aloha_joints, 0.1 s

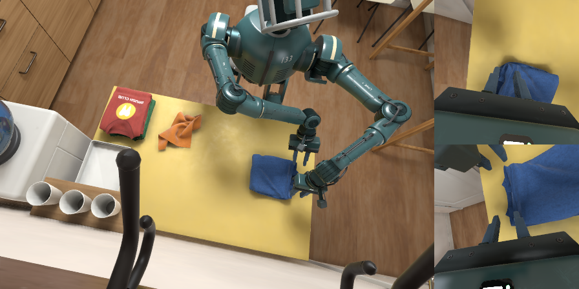R joints 101 -19 -101 81 -112 73 111, 419 225 851, 53 19 -83, 1 -98 -22, 30. L joints 106 45 -111 92 95 -68 -133, 551 228 850, 24 -8 -97, 1 -100 9, 30. Torso joints 261. Base. Camera 750 -115 1796, -33 -1 -94, -20 98 6
[1.857, 0.792, -1.931, 1.608, 1.656, -1.183, -2.327, 0.27, 1.765, -0.338, -1.771, 1.420, -1.958, 1.266, 1.938, 0.27, 0.261, 0.000, 0.000, 0.000]

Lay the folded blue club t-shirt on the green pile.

[1.859, 0.720, -1.914, 1.589, 1.673, -1.227, -2.284, 0.32, 1.784, -0.273, -1.760, 1.495, -1.928, 1.294, 1.922, 0.32, 0.261, 0.000, 0.000, 0.000]
